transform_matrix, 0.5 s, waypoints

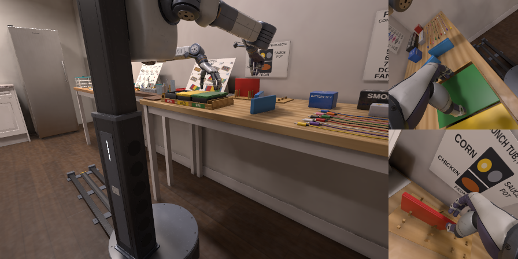R 740 -226 1020, 0 0 -100, 99 -17 0, 22, tips 15 28 124, 24 65 126, 6 65 125, -10 40 67, -22 39 60. L 410 -89 961, -5 1 -100, 17 98 0, 87, tips 15 4 124, 21 -98 125, 4 -99 126, -12 -99 122, -28 -98 106. Base. Camera -541 -670 1069, 77 56 -30, 58 -82 -4
right matrix: 0.167 0.986 0.000 0.740 0.986 -0.167 0.001 -0.226 0.001 0.000 -1.000 1.020; gripper: 0.022; thumb: 0.015 0.028 0.124; index: 0.024 0.065 0.126; middle: 0.006 0.065 0.125; ring: -0.010 0.040 0.067; little: -0.022 0.039 0.060
left matrix: -0.984 0.173 -0.050 0.410 0.173 0.985 0.007 -0.089 0.051 -0.002 -0.999 0.961; gripper: 0.087; thumb: 0.015 0.004 0.124; index: 0.021 -0.098 0.125; middle: 0.004 -0.099 0.126; ring: -0.012 -0.099 0.122; little: -0.028 -0.098 0.106
base: 0.000 0.000 0.000

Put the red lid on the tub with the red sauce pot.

right matrix: 0.167 0.986 -0.001 0.741 0.986 -0.167 0.001 -0.226 0.001 -0.001 -1.000 0.998; thumb: 0.015 0.029 0.124; index: 0.024 0.066 0.126; ring: -0.010 0.040 0.066; little: -0.021 0.039 0.059
left matrix: -0.989 0.138 -0.053 0.429 0.138 0.990 0.002 -0.058 0.053 -0.006 -0.999 0.979; gripper: 0.096; thumb: 0.013 0.024 0.116; index: 0.021 -0.118 0.116; middle: 0.004 -0.118 0.118; ring: -0.012 -0.117 0.116; little: -0.028 -0.112 0.097
